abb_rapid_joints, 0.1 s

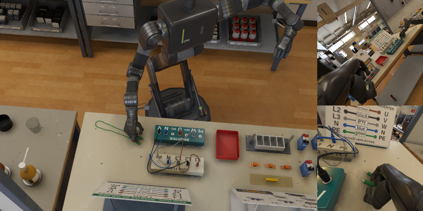R joints -8 15 35 116 23 -72 32, 371 -459 5, 32 27 -91, 66 -75 1, 10, tips 18 29 106, 18 65 107, 6 43 75, -10 40 66, -21 39 59. L joints -44 77 55 113 130 -58 -51, 359 349 251, 24 -35 -91, -52 74 -42, 10, tips 17 -29 106, 18 -65 107, 7 -43 74, -10 -40 66, -21 -39 59. Torso joints 369. Base. Camera 1189 -743 1716, -48 23 -85, 42 91 1
T_ROB_R: MoveAbsJ [-8.4,15.3,34.7,116.0,23.4,-72.4,32.4], vmax, fine, tool0;
T_ROB_R: g_MoveTo 9.5;
T_ROB_R: Set_thumb [17.9,29.4,105.9];
T_ROB_R: Set_index [17.6,64.5,107.3];
T_ROB_R: Set_middle [6.0,43.3,74.5];
T_ROB_R: Set_ring [-10.0,39.6,66.4];
T_ROB_R: Set_little [-21.0,39.4,59.3];
T_ROB_L: MoveAbsJ [-44.2,77.0,54.8,113.0,130.2,-58.0,-51.5], vmax, fine, tool0;
T_ROB_L: g_MoveTo 10.4;
T_ROB_L: Set_thumb [17.4,-29.0,106.3];
T_ROB_L: Set_index [17.7,-65.5,107.3];
T_ROB_L: Set_middle [6.7,-43.3,74.4];
T_ROB_L: Set_ring [-9.8,-40.0,65.6];
T_ROB_L: Set_little [-21.0,-39.1,59.3];
Set_torso [368.7];
Set_base [0.0,0.0,0.0];

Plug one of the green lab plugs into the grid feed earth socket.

T_ROB_R: MoveAbsJ [-9.5,15.3,34.6,115.7,24.9,-71.7,31.1], vmax, fine, tool0;
T_ROB_R: g_MoveTo 9.9;
T_ROB_R: Set_thumb [17.3,28.5,106.7];
T_ROB_R: Set_index [17.4,64.6,107.6];
T_ROB_R: Set_middle [5.8,43.6,75.1];
T_ROB_R: Set_ring [-10.0,39.7,66.1];
T_ROB_R: Set_little [-21.2,39.5,58.7];
T_ROB_L: MoveAbsJ [-44.2,77.2,54.8,112.9,130.2,-57.8,-51.5], vmax, fine, tool0;
T_ROB_L: Set_thumb [17.0,-28.3,106.4];
T_ROB_L: Set_index [17.4,-66.0,107.3];
T_ROB_L: Set_middle [6.6,-43.3,73.6];
T_ROB_L: Set_ring [-9.9,-40.0,65.6];
T_ROB_L: Set_little [-21.5,-38.8,58.7];
Set_base [-0.1,0.0,0.0];
